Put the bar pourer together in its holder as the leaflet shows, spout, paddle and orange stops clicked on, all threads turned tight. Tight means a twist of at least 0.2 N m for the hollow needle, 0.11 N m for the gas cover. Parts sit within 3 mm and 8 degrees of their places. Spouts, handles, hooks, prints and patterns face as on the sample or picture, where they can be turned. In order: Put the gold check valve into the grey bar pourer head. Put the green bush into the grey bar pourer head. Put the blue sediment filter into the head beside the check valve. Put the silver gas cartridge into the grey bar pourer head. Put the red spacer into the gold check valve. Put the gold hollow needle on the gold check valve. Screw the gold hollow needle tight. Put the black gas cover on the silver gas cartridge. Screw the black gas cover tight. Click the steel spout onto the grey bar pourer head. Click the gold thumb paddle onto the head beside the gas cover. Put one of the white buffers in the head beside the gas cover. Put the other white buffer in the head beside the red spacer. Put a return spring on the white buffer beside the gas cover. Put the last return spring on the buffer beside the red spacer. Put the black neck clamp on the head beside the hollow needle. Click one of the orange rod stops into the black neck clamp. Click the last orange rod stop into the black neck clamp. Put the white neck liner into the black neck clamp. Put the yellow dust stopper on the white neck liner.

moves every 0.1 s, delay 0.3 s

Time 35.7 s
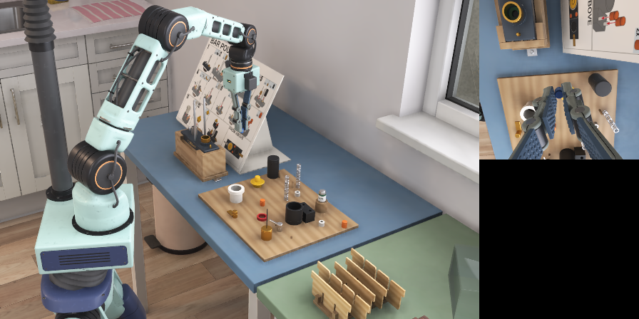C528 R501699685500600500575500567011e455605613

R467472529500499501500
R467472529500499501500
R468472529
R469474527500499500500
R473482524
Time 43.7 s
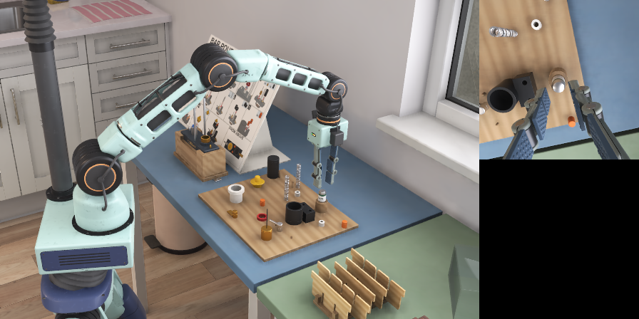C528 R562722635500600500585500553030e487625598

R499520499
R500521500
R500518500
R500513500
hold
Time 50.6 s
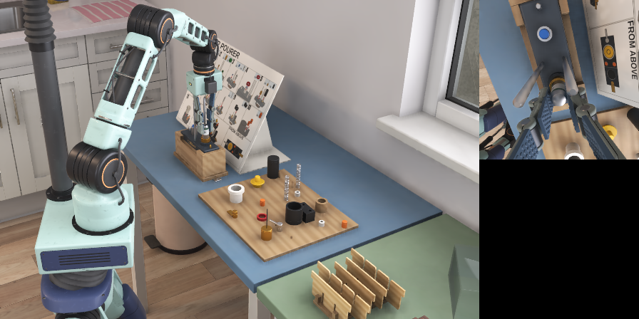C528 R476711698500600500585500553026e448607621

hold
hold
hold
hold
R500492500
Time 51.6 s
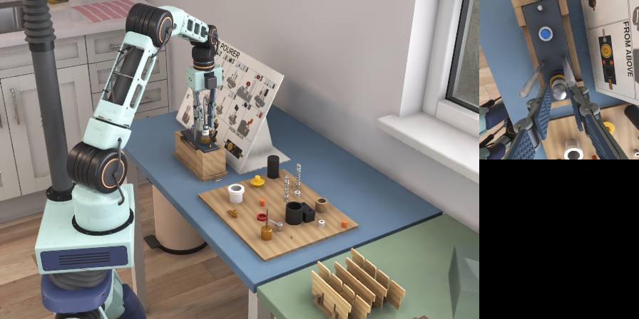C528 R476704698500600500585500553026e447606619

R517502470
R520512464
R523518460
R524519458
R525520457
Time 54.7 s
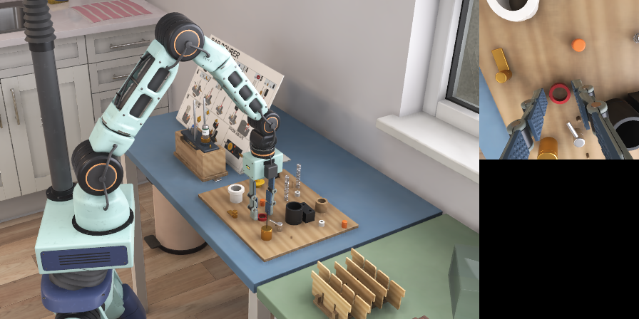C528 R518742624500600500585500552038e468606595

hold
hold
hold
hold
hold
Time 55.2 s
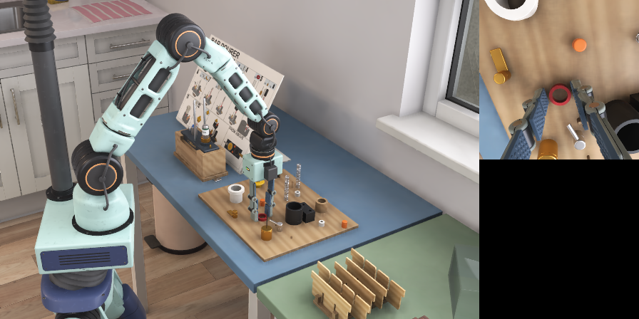C528 R518743624500600500585500552031e468606595

R500500500500500500494
hold
hold
hold
hold
R499492501
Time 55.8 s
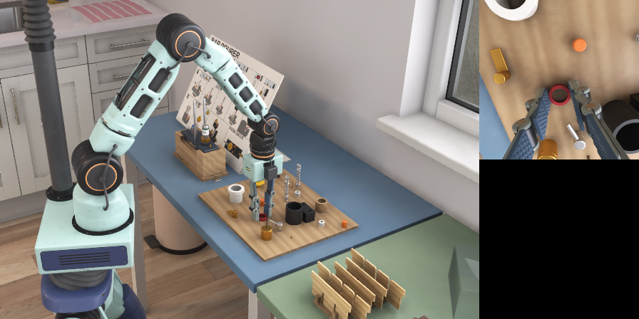C528 R518743624500600500585500552029e468606595

R498483503
R493474510
R489469520
R483468530
R479470537
R477472539
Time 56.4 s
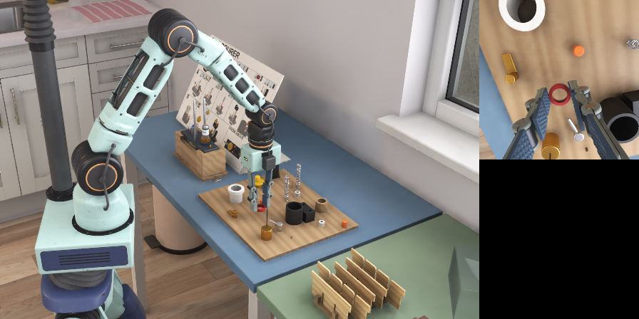C528 R516732629500600500585500552029e462601594

R478473539
R478473539
R477473539
R477473539
R477473539
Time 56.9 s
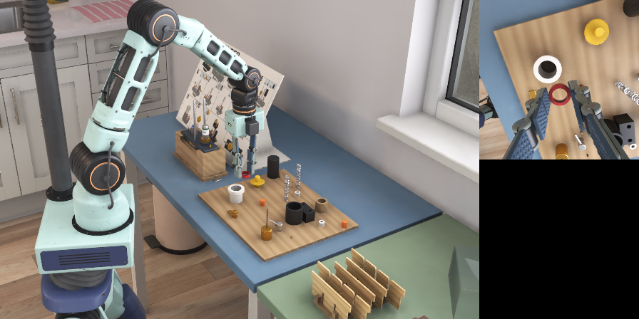C528 R504717650500600500585500552029e452598597

R478473539
R478473539
R477473540
R477473539
R478473538
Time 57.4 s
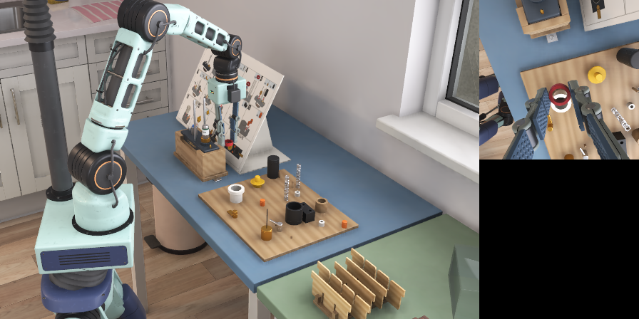C528 R491701671500600499585500552029e447597603

R478473539501499501500
R478473540e496509522
R478473539
R478474538
R478474538
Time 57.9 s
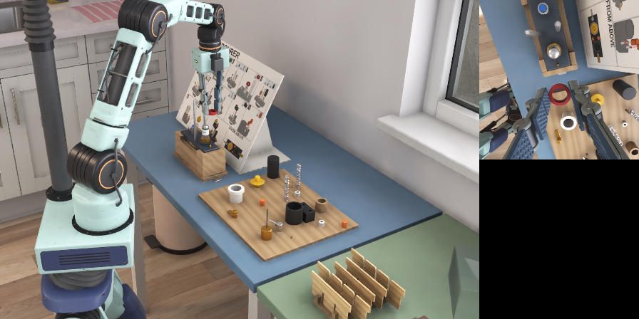C528 R480688690500600500585500553029e446600610

R481480534
R484488530
R488503522
R492517515
R496531508
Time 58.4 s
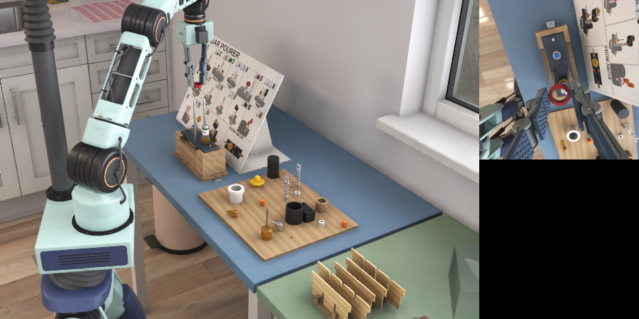C528 R468675710500600500585500553029e444608624

R499542503
R500548501
R500550500
R500545500
R500536500
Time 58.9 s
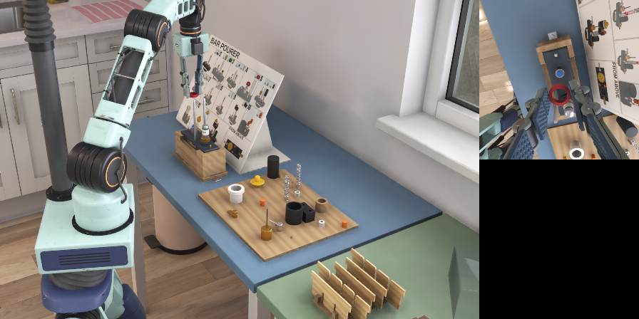C528 R465690716500600500585500553029e444613630

R500525500
R500517500
R500508500
R500502500
hold
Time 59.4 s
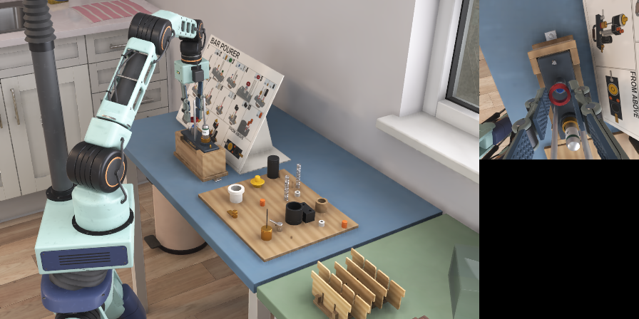C528 R465710716500600500585500553029e446616633

hold
R500501500
R501503500
R501505500
R500506500
R500506500
R500506500
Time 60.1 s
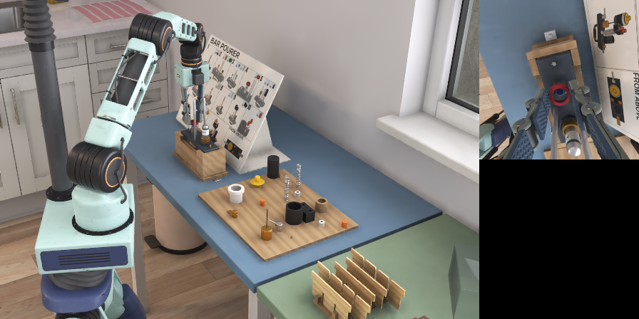C528 R465712716500600500585500553029e446616633

R500506500
R500506500
R500505500
R500505500
R500506500
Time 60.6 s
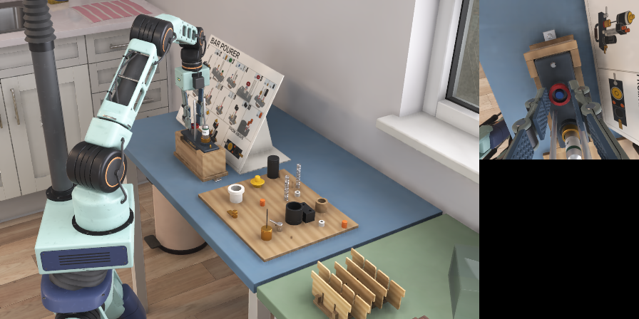C528 R465715716500600500585500553029e446617634

R500506500
R500505500
R500505500
R500505500
R500506500
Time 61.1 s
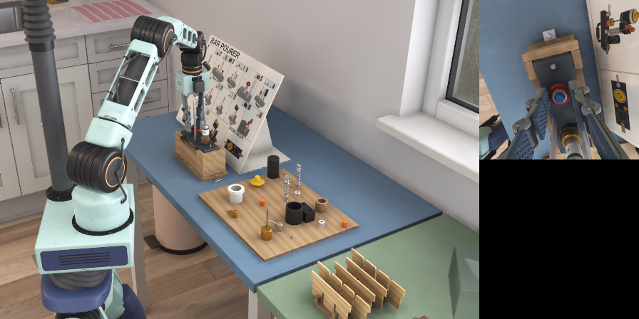C528 R465718716500600500585500553029e447618635

R500504500
R500502500
hold
hold
R500500500500500500510
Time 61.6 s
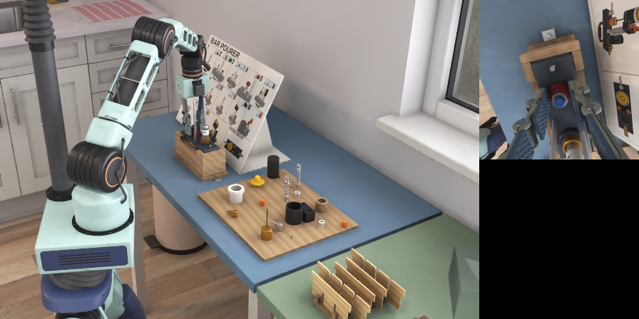C528 R465721716500600500585500553029e447619635

R500500500500500500505
hold
hold
hold
hold
R500491500
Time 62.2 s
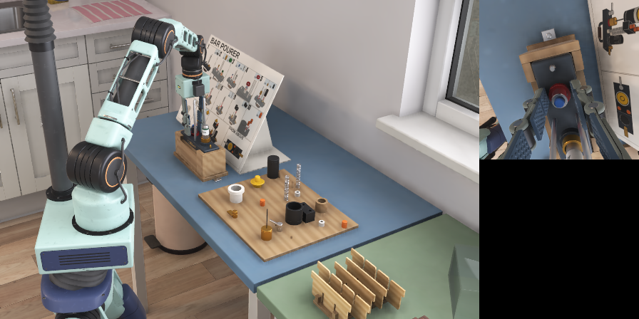C528 R465721716500600500585500553034e447619635

R500481500
R500468500
R500457500
R500450500
R500447500
R501450498
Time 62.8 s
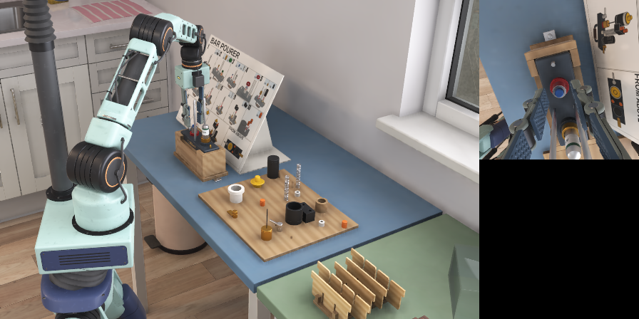C528 R465711716500600500585500553034e446617633

R502455494
R506467486
R511480477499500500504
R517495466
R520505458
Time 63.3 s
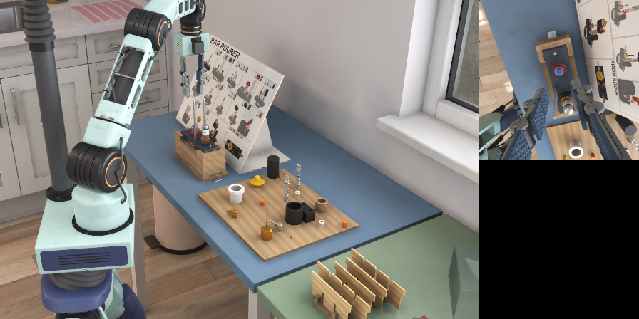C528 R466684714500600501585500553034e444612629

R521510453500499500500
R522511452
R522511453
R523511453499499500500
R524511451
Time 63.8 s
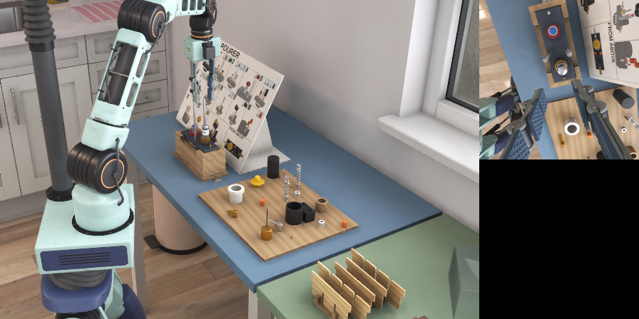C528 R476684693500600500585500553038e444601613

R523511451
R522511452
R523511452499499500500
R523510453
R523511452
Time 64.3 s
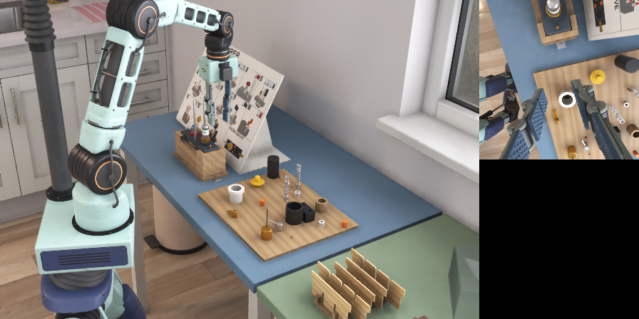C528 R489690667500600500584500554038e442594598

R523511452
R523510452499499499500
R523511452
R523511452
R523511452
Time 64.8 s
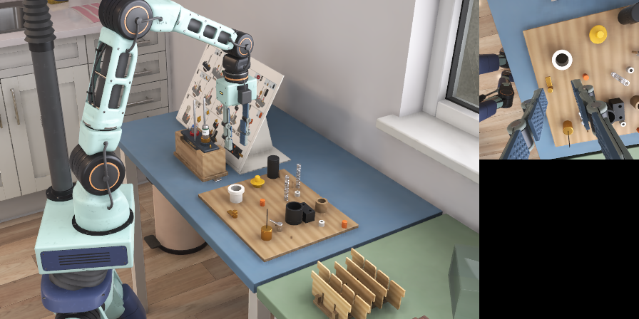C528 R503696638500600500583500556038e440591587

R523511451500499500500
R522512454
R520516457
R515522468e514504501
R510526480
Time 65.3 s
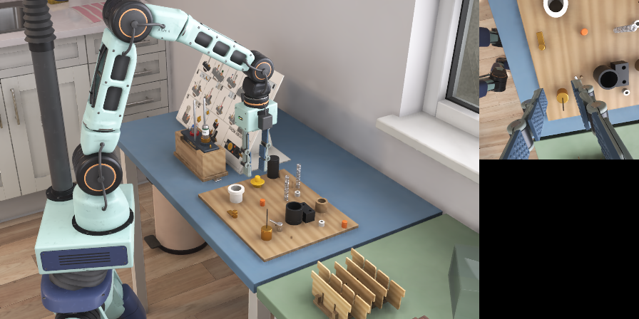C528 R515703611500600501582500557038e443592582

R505523491
R502517496
R500509499
hold
hold
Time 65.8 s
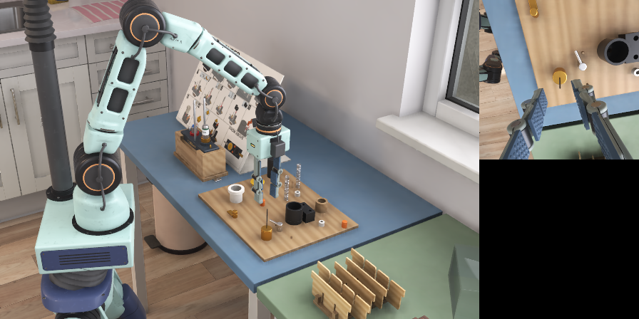C528 R520714601499600501582500557038e449594582

hold
R500505500
R500512500
R500518500
R500523500
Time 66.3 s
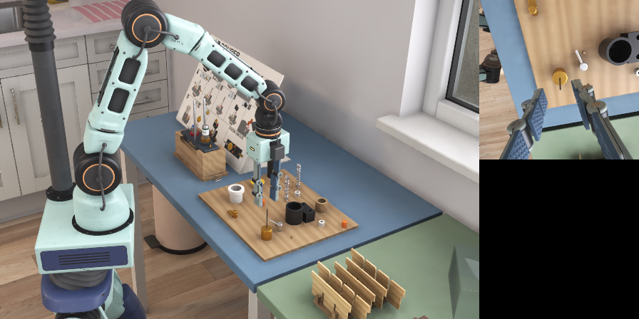C528 R520716601500600500582500557038e451594583

R499525500
R499525500
R500524501
R500525501
R500522500
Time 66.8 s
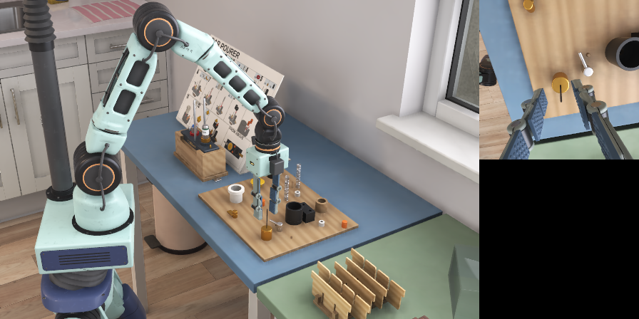C528 R520728601500600500582500557038e458597584

R500519500
R500514500
R500509500
R500504500
hold
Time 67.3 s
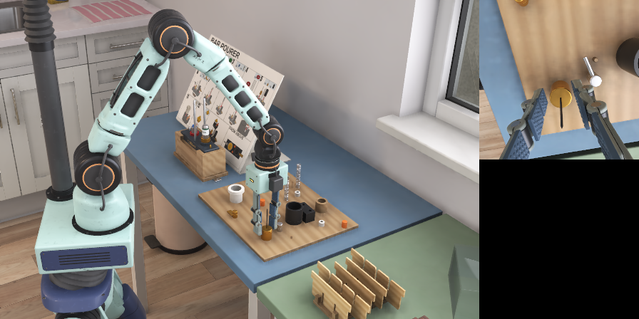C528 R520739601500600500582500557038e465602586

R500500500
R500500500500500500482
hold
hold
hold
hold
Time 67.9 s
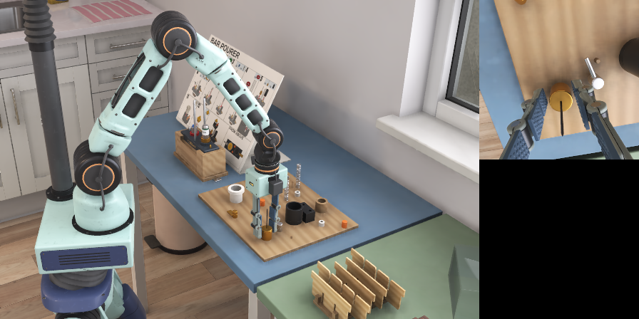C528 R520740601500600500582500557038e465602586

hold
hold
hold
R500492501
R499482503500499500500
R495473510500498500500
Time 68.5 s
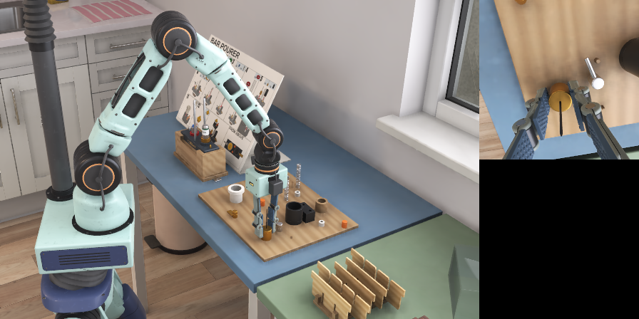C528 R520740601500600500582500557028e465602586

R490468520500497500500
R485469531499495500500
R481474539499493500500
R479476543500492501500
R479477544501492501500
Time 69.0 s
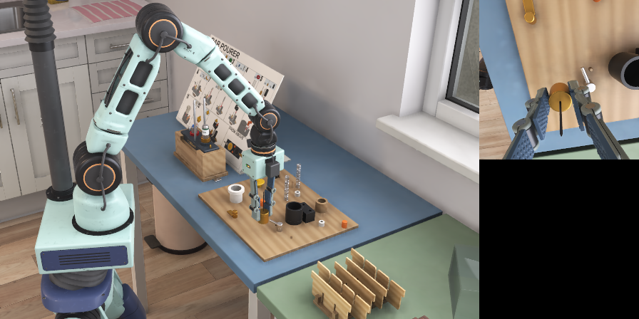C528 R516726609500600500580500561028e455596586

R479477544501492500500
R479477544500493500500
R479477544500493500500
R479478543500493501500
R479477543501493501500
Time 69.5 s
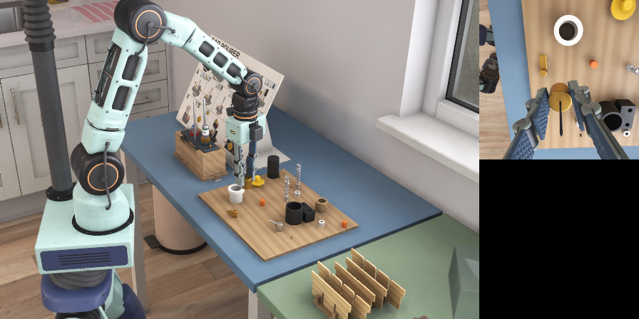C528 R505715631501600500571500571028e447594589

R480477543501492501500
R479478544501492500500
R479478543500493500500
R479477543500493500500e498504516
R479477544501492501500e499505518
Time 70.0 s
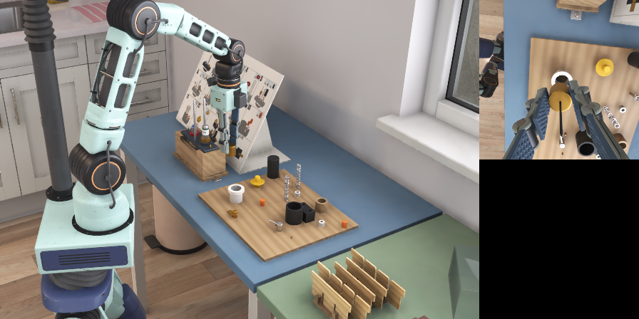C528 R494702655500600500560500580028e443593593

R479478544501492501500
R480477543500493500500
R480477543500493500500
R479477543501493500500
R479478543501493500500
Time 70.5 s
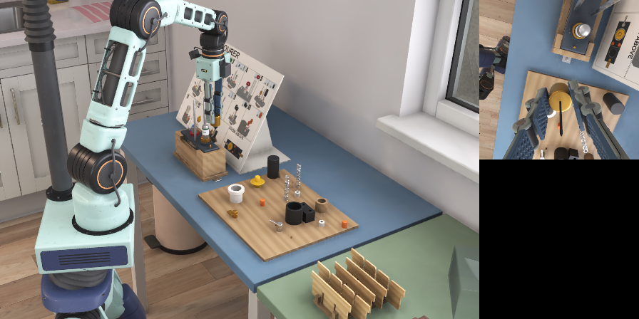C528 R481688681500600499547501588028e443597605

R479478543501492500500
R481479542501492500500
R482484538500494500500
R486495531500495500500
R489508524501496500500
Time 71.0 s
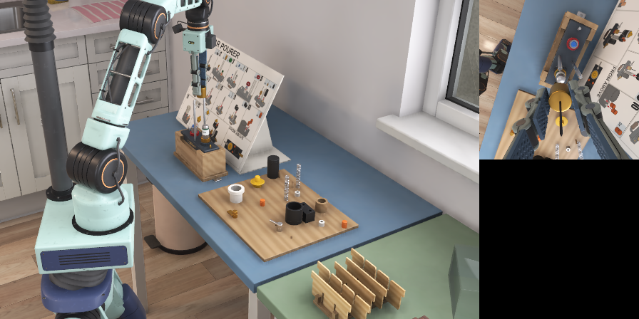C528 R471677702500600499535500594028e445603617

R494524515
R497536507501499500500
R499546502
R500549500
R500544500
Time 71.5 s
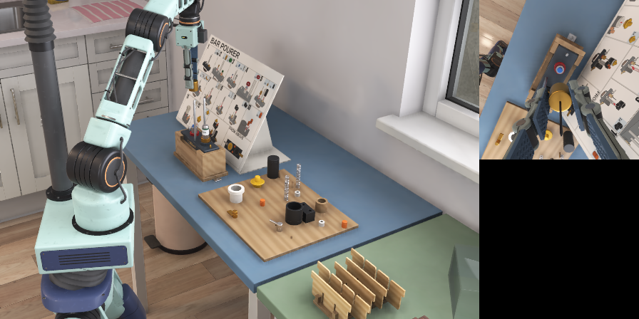C528 R465684716500600499528500596028e445613630

R500537500
R500526500
R500517500
R500508499
hold
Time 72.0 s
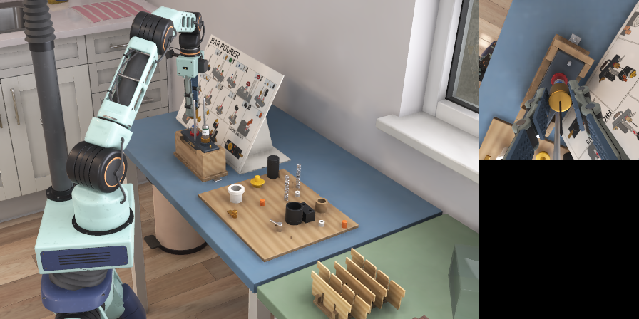C528 R464706716500600500528500596028e447615632

hold
hold
hold
R500502500
R500504500
R500505500
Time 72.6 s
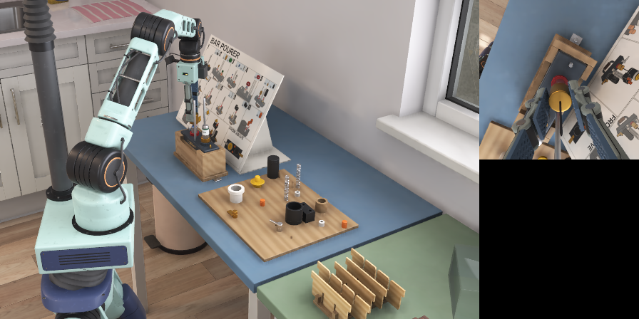C528 R464708716500600500528500596028e447615632

R500505501
R500505501
R500505500
R500505500
R501505500
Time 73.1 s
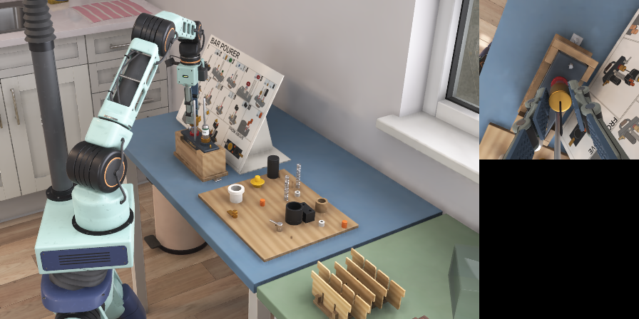C528 R464711716500600500528500596028e448616632

R500505500
R500505499
R500505500
R500505500
R500505500
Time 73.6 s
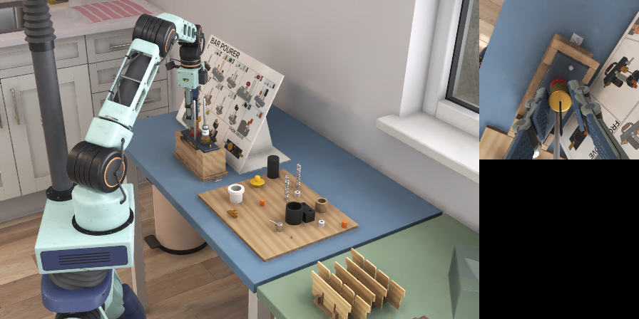C528 R464713716500600500528500596028e448617633

R500505500
R500503500
hold
hold
hold
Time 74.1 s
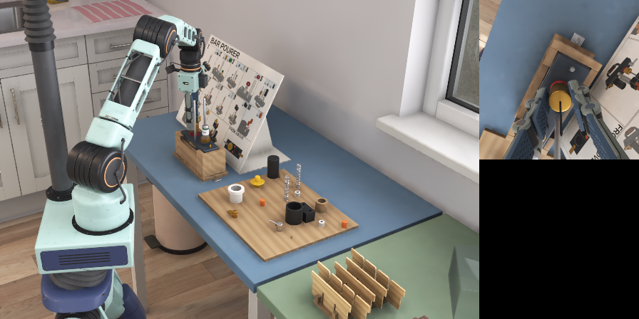C528 R465716716500600500528500596028e449618633

R500501500500504501500
R501501501500522501500
R501501501500541500500
R501501501500550500500e486499505
R501501501500552501500
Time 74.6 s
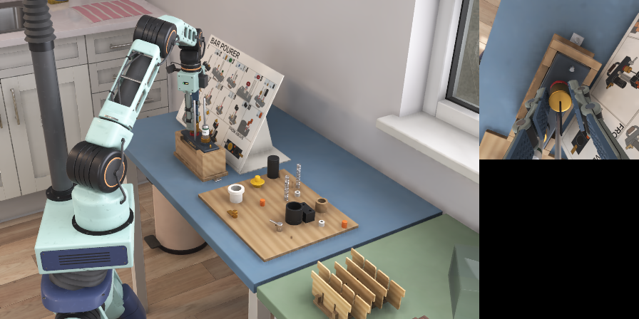C528 R465716716500600500541500591028e448618634

R501501501499552501500
R502501501499552501500
R502501500499552501500
R501502500500545501510
R500502500500507500506
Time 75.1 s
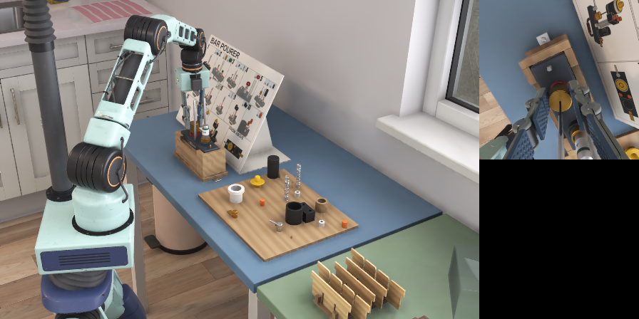C528 R465716716500600500596500527028e443617636

R499500500500467500500
R499499500500449500500
R498499499500446500500
R498500499501446499500e508498496
R498500499501446499500
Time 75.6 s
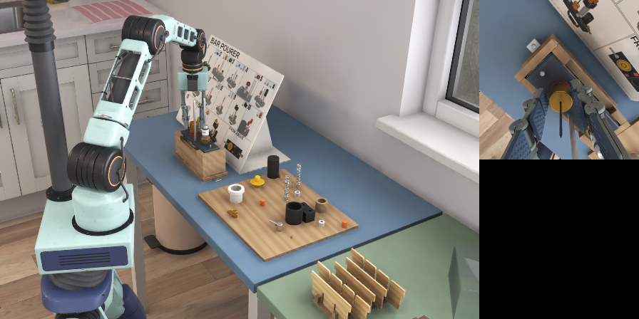C528 R465716716500600500597500525035e443618636

R499499498500446500500
R499500498500453500485
R500500500500491500500
R500500501500532500500
R501499502500551500500
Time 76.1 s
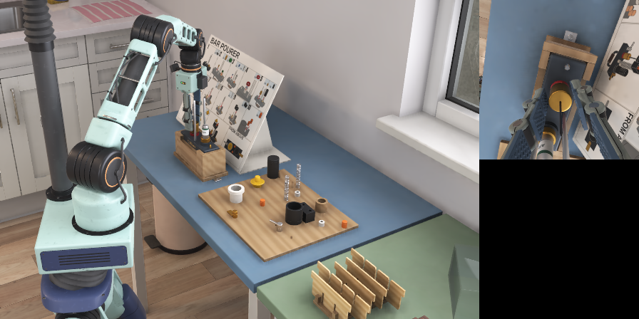C528 R465716716500600500540500592034e447618634

R501500502500554501500
R502500502500555501500
R502500501499555501500
R501500500500554500500
R501500500500547500510
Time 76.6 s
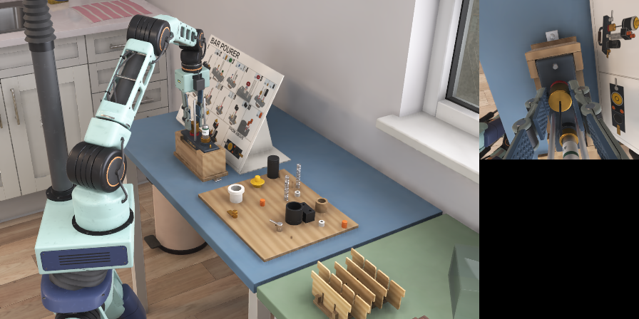C528 R465716716500600500587500549028e444617635

R500500500500508501506
R499500500500468500500e505500499
R499500499500449500500
R498499499500446500500
R499500499500445500500
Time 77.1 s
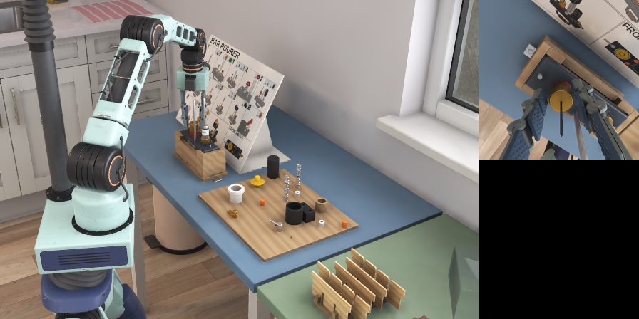C528 R466716716500600500600500505035e441617637

R499500499501445499500
R498500499501446499500
R499499498500453500485
R500500499500491500500
R501501501500532500500
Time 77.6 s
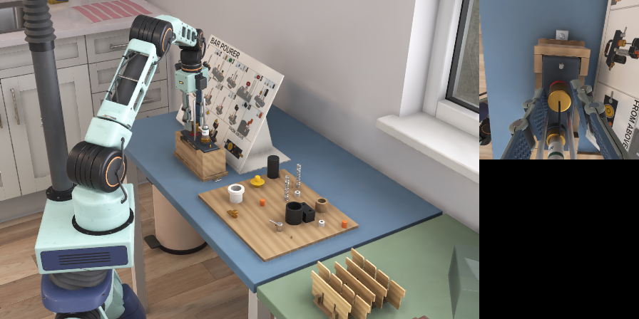C528 R465716716500600500557500582035e446617635

R501501502500551500500
R501501502500554501500e485500506
R501501502500554501500
R501501501499555501500
R502501501499555501500
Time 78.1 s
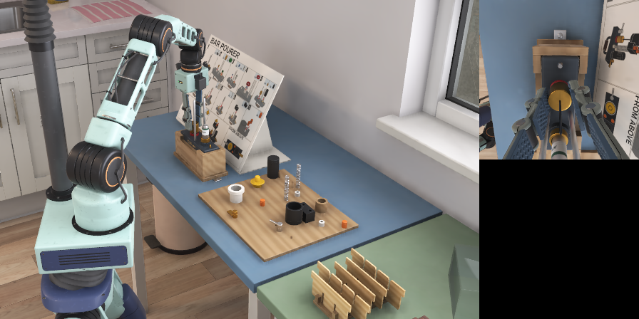C528 R465716716500600500582500558029e444617635

R502501500500547501510
R500501500500509500506
R499501500500468500500
R499500500500449500500
R498499499500445500500
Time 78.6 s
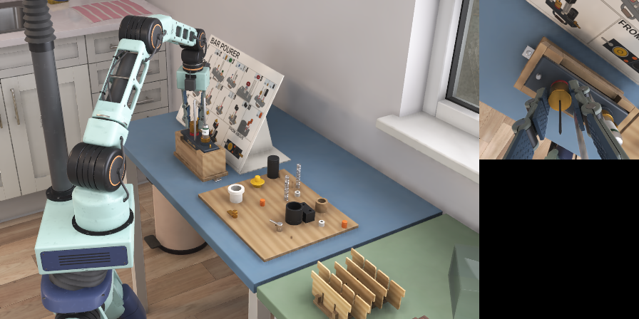C528 R466716716500600500598500482032e439618637

R498500499501446500500
R498500499501445500500
R499499498500446499500
R499500498500454499485
R500501500500492500500
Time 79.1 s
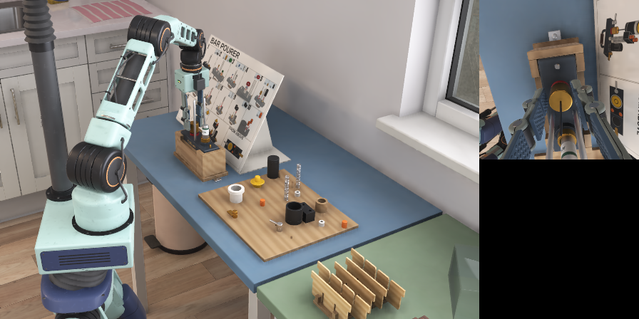C528 R465716716500600500572500569035e445618635

R501500501500532501500
R501500502500551500500e486498505
R501500502500554500500
R501500501500554500500
R502500501500554501500
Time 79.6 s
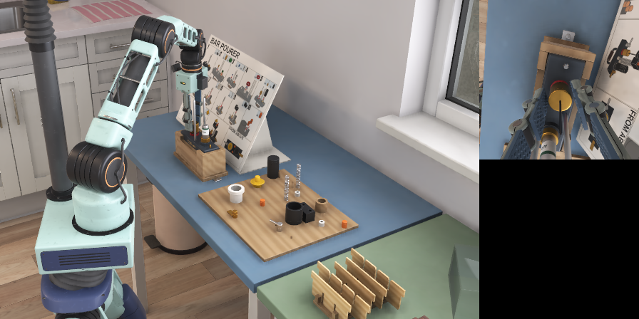C528 R465716716500600500568500573033e446618635

R502500500500554501500
R502500500499550501500
R501500500499531500500
R501500500500511500500
hold
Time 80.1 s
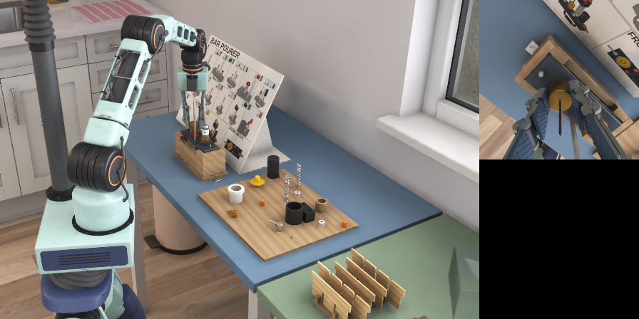C528 R466716716500600500599500490028e441617636

hold
R500500500
R499500500500488500510
R499500500500466500506
R498500500500451500500
R498500500500446500500e508500497
